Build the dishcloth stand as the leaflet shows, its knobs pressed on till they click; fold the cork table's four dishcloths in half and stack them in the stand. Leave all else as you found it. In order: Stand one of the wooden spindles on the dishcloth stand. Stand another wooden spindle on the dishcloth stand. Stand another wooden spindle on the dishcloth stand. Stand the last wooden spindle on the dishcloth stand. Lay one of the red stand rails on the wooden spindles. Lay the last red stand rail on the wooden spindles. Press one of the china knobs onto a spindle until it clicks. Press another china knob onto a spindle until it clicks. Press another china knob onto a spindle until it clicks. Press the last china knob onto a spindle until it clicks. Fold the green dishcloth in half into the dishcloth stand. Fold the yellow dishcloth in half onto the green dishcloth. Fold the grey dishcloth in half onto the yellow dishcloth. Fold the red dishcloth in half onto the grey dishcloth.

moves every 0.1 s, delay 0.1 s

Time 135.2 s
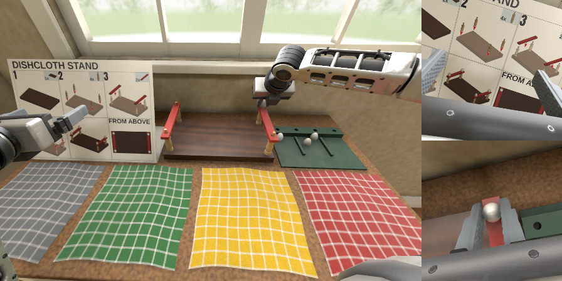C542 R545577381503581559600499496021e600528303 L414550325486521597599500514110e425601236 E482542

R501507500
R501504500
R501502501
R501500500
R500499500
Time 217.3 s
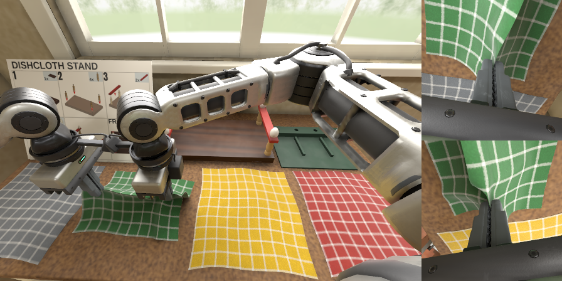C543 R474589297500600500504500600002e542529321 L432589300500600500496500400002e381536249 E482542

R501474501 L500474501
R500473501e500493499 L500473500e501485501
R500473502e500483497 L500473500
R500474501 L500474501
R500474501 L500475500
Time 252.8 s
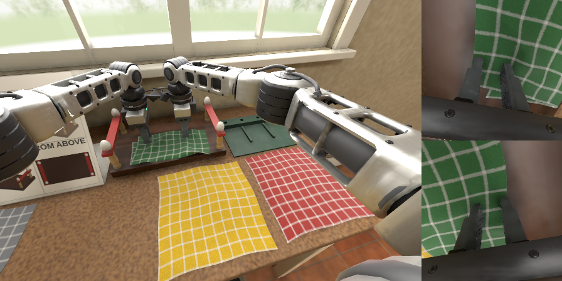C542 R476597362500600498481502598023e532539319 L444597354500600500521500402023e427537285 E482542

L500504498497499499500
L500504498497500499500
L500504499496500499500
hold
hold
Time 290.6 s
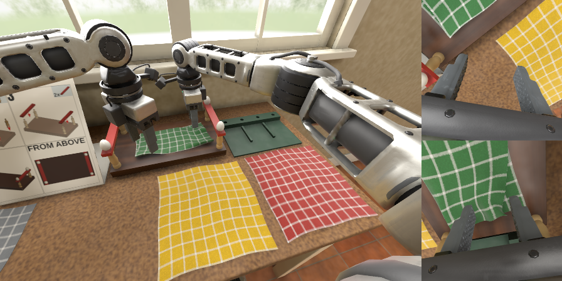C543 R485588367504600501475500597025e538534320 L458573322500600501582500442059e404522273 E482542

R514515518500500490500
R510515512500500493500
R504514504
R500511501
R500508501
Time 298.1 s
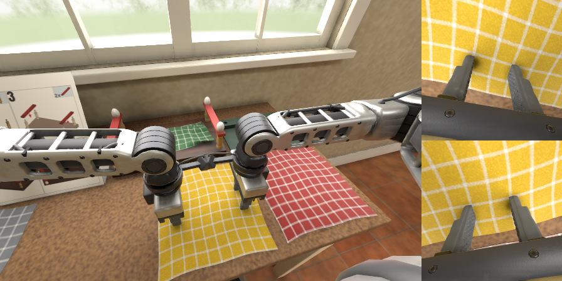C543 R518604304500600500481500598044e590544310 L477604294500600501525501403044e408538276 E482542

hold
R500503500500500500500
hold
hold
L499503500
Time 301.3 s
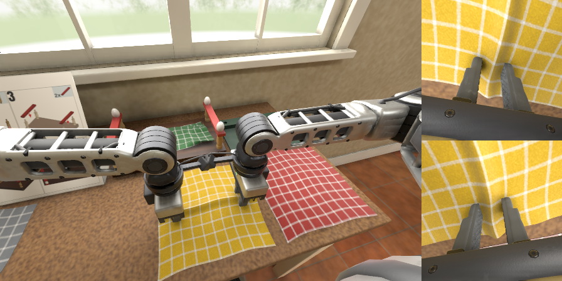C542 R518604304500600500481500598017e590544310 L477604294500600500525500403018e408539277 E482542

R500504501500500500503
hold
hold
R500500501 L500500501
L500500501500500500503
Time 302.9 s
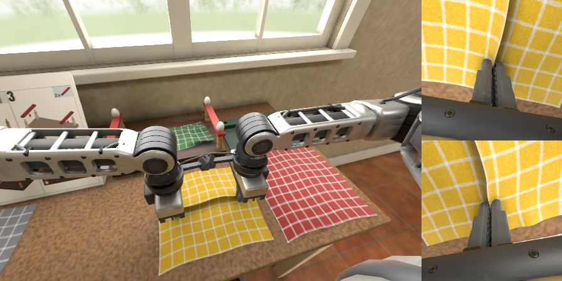C542 R518604304500600500481500598002e590544309 L477604294500600501525501403003e408539277 E482542

L500503501500500500495
hold
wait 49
R500498501 L499498500
R500492501500499500500 L499492500
R500484500500498500500 L500484500
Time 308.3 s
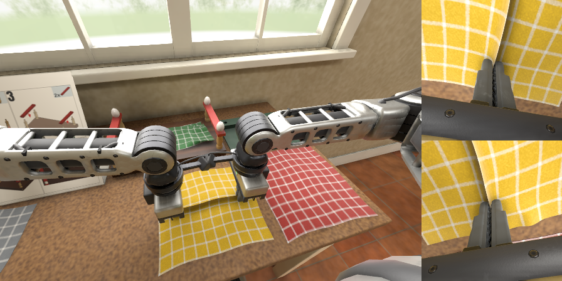C543 R518602304500600500481500598002e590543309 L477602294500600501525501403002e408538276 E482542

R500478500500498500500 L500478500
R500473500499498500500 L500472500499500500500
R500468501500498500500 L500468499
R499466501500498500500 L499466500
R498466502500498500500 L499466500501500501500
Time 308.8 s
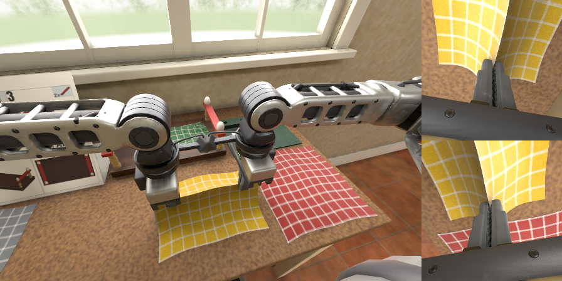C543 R518586304500600500477500597002e590536310 L477586294500600500525500403002e407530276 E482542

R496467503502498500500 L496467501502500501500
R493468503504498500500 L493468502503500501500
R488471504506499501500e488482506 L488471504505500501500e493480492
R485475507507500502500 L484475507508500502500
R481481510509500502500 L481481510509500503500
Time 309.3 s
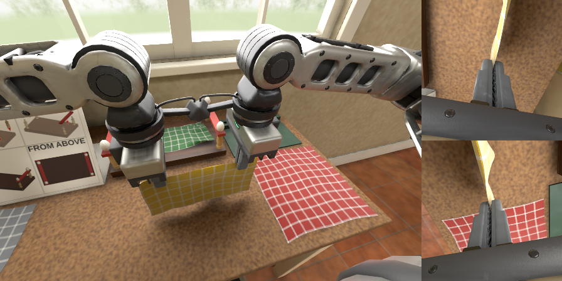C543 R513569306498600509475491596002e585527313 L472569295498600509525509404002e404520272 E482542

R478487512511500503500 L478487513510499503500
R477490514511500503500 L476490514511500503500
R476492516511500503500 L476491515512500503500
R477493517512500503500 L477493516512500503500
R478493518512500503500 L478494518512500504500
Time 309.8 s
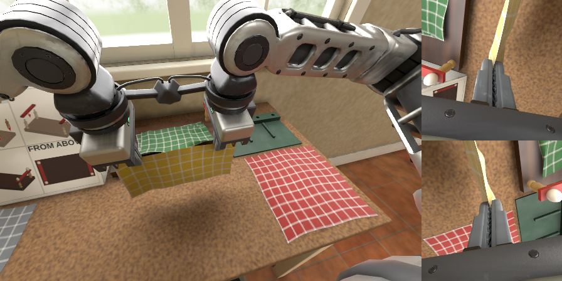C543 R500563314492595529476470592002e573523317 L459563303493595530524530408002e395517265 E482542

R482495522512500503500 L482495522512500504500
R487498526512500503500 L486497526511500503500
R490499529511500504500 L489499529511500503500
R491499531511500503500 L491499531512500503500e500501500
R492499532512500503500e501500500 L492499532512500503500e501501501
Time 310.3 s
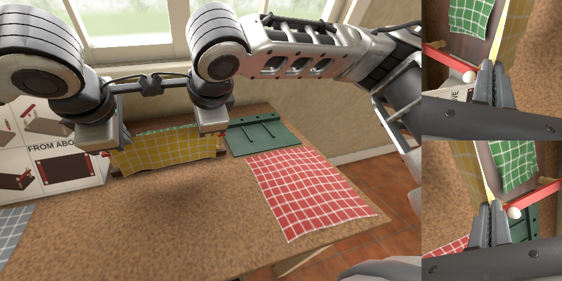C543 R493562329487586549478449583002e569523318 L452562318487586549521551417002e393518262 E482542

R492500531512500503500 L492499532512500503500e501502502
R492500532510500503500 L492500532510500502500
R492501532508500502500 L492501533508500502500
R492501533506500501500 L492502533506500501500
R492501533504500501500 L492502533504500501500
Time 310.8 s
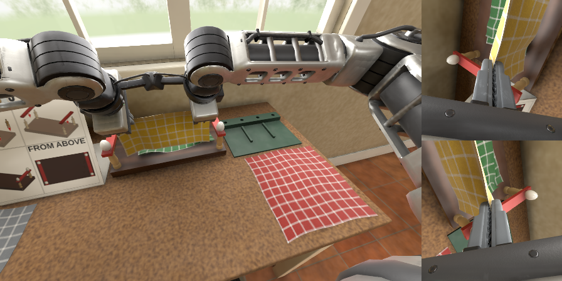C543 R489562345484576562481436574002e569524318 L448562334484577562519564426002e394519264 E482542

R492502533503500501500 L491502534503500501500
R492503534502500501500 L492502534503500501500
R491502534502500501500 L492502534503500500500
R491502533503500501500 L492502533503500500500e509502508
R493502529 L493501528503500500500
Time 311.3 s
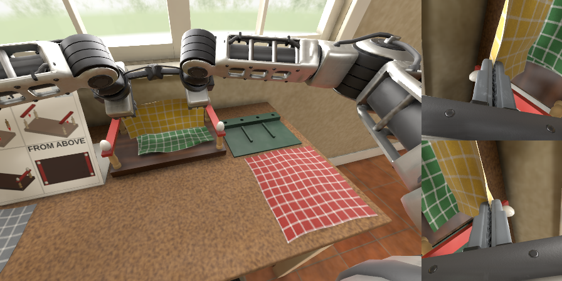C543 R483563366483573567482431570002e564527320 L442563355482573566518569430002e399523269 E482542

R494502523502500501500 L494501523
R496501517 L496501518502500500500
R497501512 L497500513
R498500506501500500500e498497500 L498500506501500501500
hold
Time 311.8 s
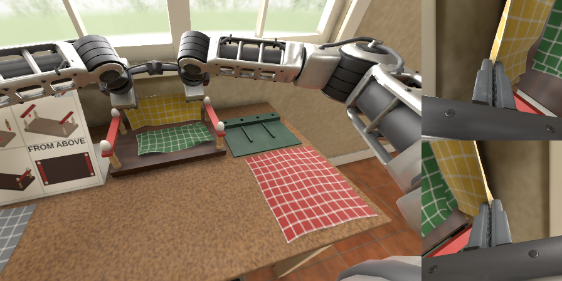C543 R481564374482571568482430569002e561528320 L440564363482571568518571432002e402524272 E482542

hold
R501500500
hold
hold
hold
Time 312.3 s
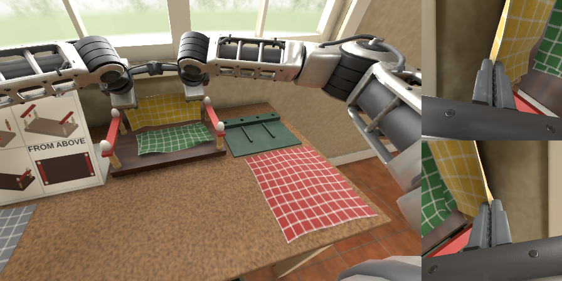C543 R481564374482571568482429569002e561528320 L440564363482571568517571432002e402524272 E482542

hold
hold
hold
hold
hold
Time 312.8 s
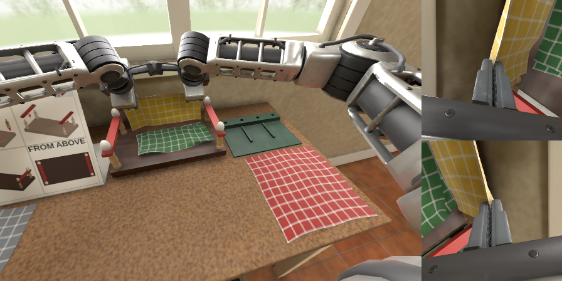C543 R481564374482571568482429569002e561528320 L440564363482571568518571432002e402524272 E482542

hold
hold
hold
R500502499 L501502500
R501505498 L501505499
R501509497 L501509497
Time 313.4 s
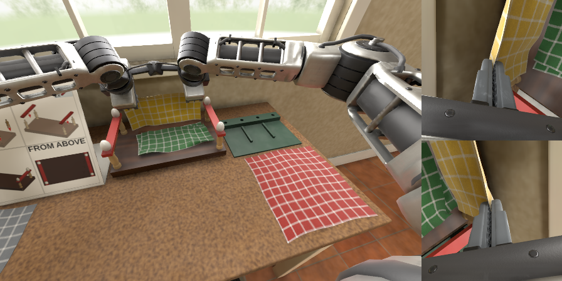C543 R481564374482571568482429569002e561528320 L440564363482571568518571432002e402525272 E482542

R501511496 L501511495
R502513493501500500500 L502512493501500500500
R503513491 L503513491502500500500
R503512489502500501500 L503513489502500500500
R503512488503500501500 L503513488503500501500
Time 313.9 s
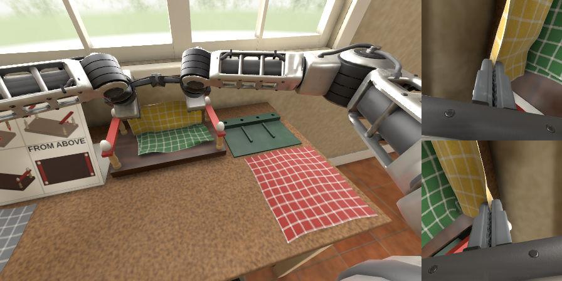C543 R482571370482570569483428568002e564532320 L441571359482569570518572433002e399528270 E482542

R504513488503500501500 L503512488503500501500
R503513489504500501500 L503513489503500501500
R503513489504500501500 L503513489504500501500
R503513489503500501500 L503513489504500501500
R503513488503500501500 L503513488504500501500
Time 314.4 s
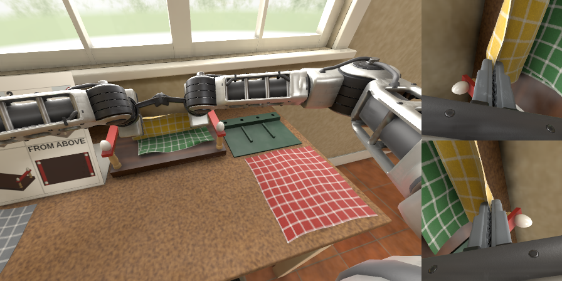C543 R484577364481565573484424563002e566535320 L443577354481565574516576437002e397532269 E482542

R503513488504500501500 L502513488504500501500e497505498
R503512488504500501500e502507499 L503512488504500501500
R503512488504500500500e502507499 L503512488504500501500
R503512488504500501500e501507499 L503513488504500501500
R503513488504500501500 L503512488504500501500
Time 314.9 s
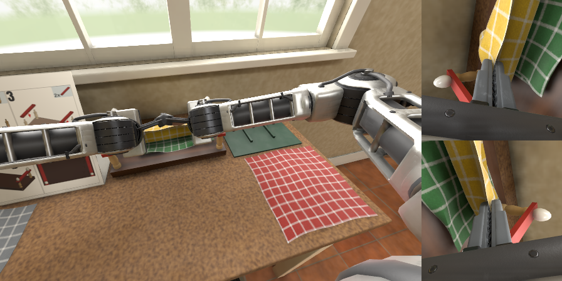C543 R486585357480559578485419557002e568541319 L445585346480558579515581444002e395537267 E482542

R504512488504500501500 L503512488504499501500
R503510488504500501500 L503511488504500501500
R503510489504500501500 L503510489504500501500
R502508491503500501500 L502508491503500501500
R502506494502500500500 L502506494502500501500
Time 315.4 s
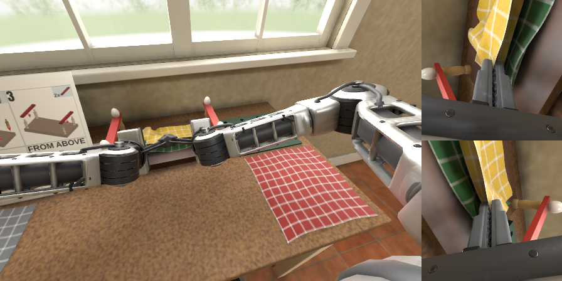C543 R487591351478552583487415550002e569546318 L446591340479552583513586450002e395542266 E482542

R501504496502500500500 L501504496502500501500
R501503497
R500501499
hold
hold
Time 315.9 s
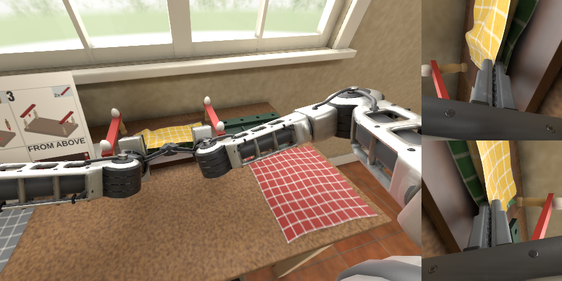C543 R488592349478550584487414549002e568547318 L447592338478550584512587452002e395543266 E482542

R501499498 L500499497
R502498496 L501498494
R502499495 L501498494
R501500496 L501500494
R501500497 L501500495
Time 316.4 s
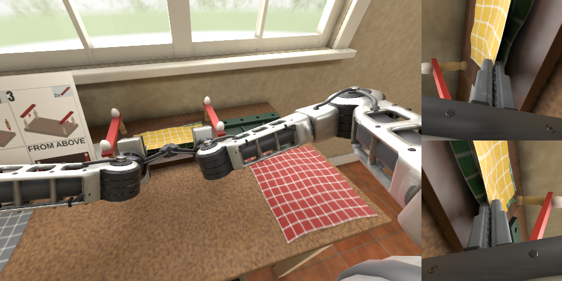C543 R488592347478550584487414549002e569547318 L447591336478550584512587452002e394543266 E482542

R501500497 L501500497
L500500498
hold
hold
hold
R500499500500500500516 L500500501500500500516
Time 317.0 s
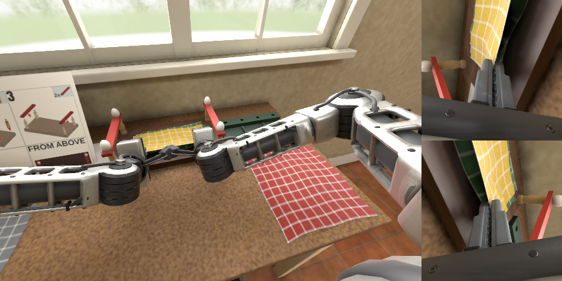C543 R489592346478550584487414549002e569547318 L448591335478550584512587452002e394543265 E482542

R501498500 L500498500
R501496496 L502496496
R502495491 L503495491
R503492486 L503492486
R504489483499500499500 L504489483498500499500
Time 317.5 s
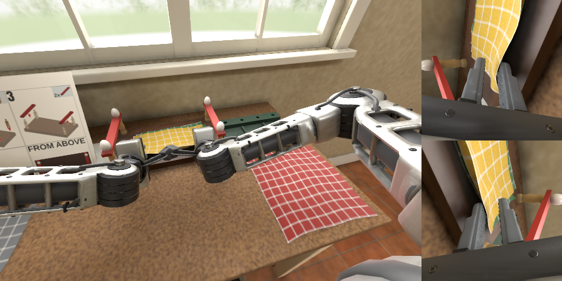C543 R489590344478550584487414549018e569547318 L448590333478550584512587452018e394543265 E482542

R503488482494500498500 L503488482494500498500
R502489483490500498504e498487502 L502489483490500498504
R501489485488501497500e497485503 L502489485488500498500
R500490486488501496500e497489503 L501490485488499497500
R500490486487500497500 L501490485488499497500
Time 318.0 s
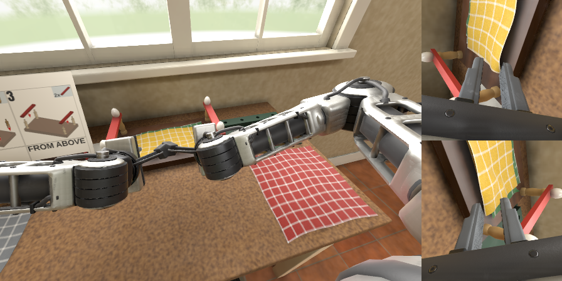C543 R491583334481563575484423561022e568541319 L450583323481563575515578439022e391537263 E482542

R500490485487500497504 L501490485487500497504e495485497
R499491486488501497500 L499491486487502497500
R496494489488503498500 L496494487488504498500
R494496492489506499500 L493497488489505499500
R492498493489507500504 L491497490489506500504
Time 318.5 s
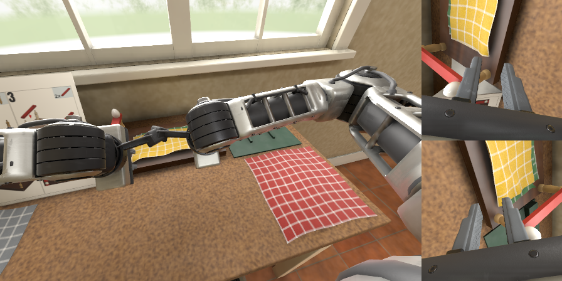C543 R490579327486580558483440578026e564538320 L449580315486580559516560422026e387531259 E482542

R491499493489507500500 L490498491489507500500
R491499493490507500500 L490499491490508500503
R491498493490508500500 L490499490490508500500
R491498493489508500505e488495502 L490499490489507500500
R492499493489507500500e488493501 L490498490489507500500
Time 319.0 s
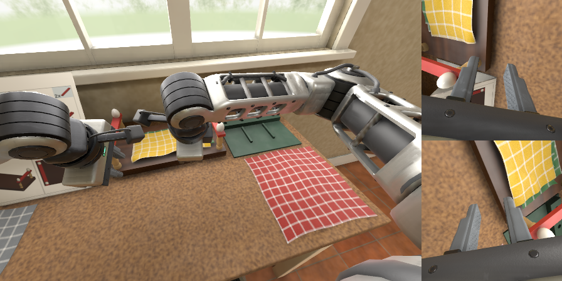C543 R485578323493590542495457590035e556537321 L443578309493590543504543410033e383529252 E482542

R491498493490507500500e488492501 L490498490489507500504
R491498493490507500500e489494501 L490498490489507500500
R491498493489507500504e490498501 L489498490489507500500e496497493
R490497493489507500500e490495500 L489497490490508500500e498493494
R491498493489508500500e491491500 L489498490490508500505e497496494
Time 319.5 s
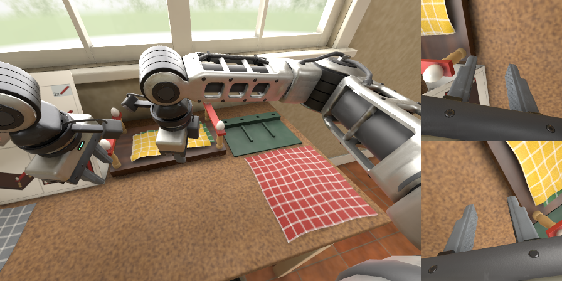C543 R480577319498597523508477597039e550534321 L438577304498597524491524403037e380526248 E482542

R491498493490508500500e491494500 L489499490489507500500e499499497
R491498493490507500504 L490498490489507500500
R492498494491506501500 L491497491491506500500
R493498495492505500500 L492497492493505500500
R495498496494504500500 L494499494494504501500
